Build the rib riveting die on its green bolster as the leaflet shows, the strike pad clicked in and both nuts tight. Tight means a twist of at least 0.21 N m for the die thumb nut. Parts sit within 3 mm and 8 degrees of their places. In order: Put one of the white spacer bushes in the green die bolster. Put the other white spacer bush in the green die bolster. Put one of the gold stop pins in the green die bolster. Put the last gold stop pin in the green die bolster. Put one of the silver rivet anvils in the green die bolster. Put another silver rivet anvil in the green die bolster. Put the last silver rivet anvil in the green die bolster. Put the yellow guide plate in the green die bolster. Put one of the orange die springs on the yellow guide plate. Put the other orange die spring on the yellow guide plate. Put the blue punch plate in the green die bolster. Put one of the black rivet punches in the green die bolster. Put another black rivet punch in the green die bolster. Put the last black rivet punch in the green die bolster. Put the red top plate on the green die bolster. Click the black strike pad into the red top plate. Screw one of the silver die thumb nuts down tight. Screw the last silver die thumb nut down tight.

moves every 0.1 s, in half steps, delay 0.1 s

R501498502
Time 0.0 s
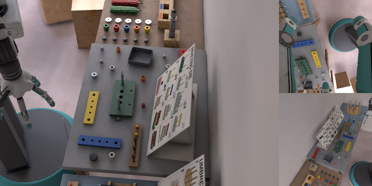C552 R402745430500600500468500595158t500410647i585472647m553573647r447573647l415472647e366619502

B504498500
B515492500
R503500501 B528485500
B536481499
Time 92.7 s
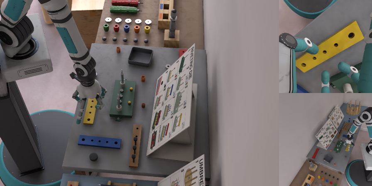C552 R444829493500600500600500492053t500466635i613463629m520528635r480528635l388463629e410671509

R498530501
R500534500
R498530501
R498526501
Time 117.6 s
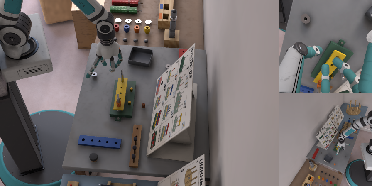C552 R463807533500600499589500454032t500476646i613463629m514519647r486519647l387463629e399665528

R517528619503432501500
R517530619503432501500
R517530619503430501500
R515528615502432499500
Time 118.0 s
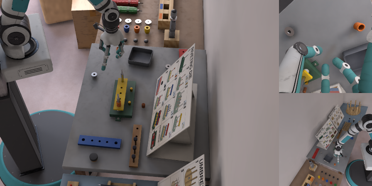C552 R467815562500600499599501510032t500476646i613463629m514519647r486519647l387463629e410670541

R514526603502440499500
R512524586503450501500
R509528554503468501500
R505530524502484499500
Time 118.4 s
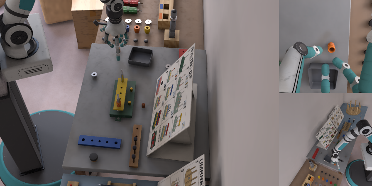C552 R470821580499600499589501545032t500476646i613463629m514519647r486519647l387463629e416676551

R501518506
R500504500
hold
hold
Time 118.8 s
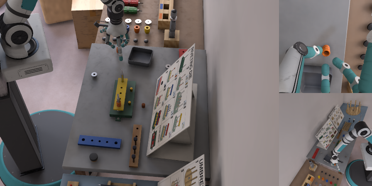C552 R470823581500600499588500547032t500476646i613463629m514519647r486519647l387463629e418678553

R500514500
R500528500
R500532500
R500528500t500501500m499498500r501498500
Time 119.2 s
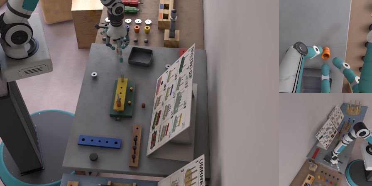C552 R470828582500600499588500547032t500476646i613463629m514519647r486519647l387463629e421680554

R499518498t500505500m497496500r503496500
Rm497496500r503496500
Rt500505500m496495500r503496500
Rt500505500m496495500r504495500
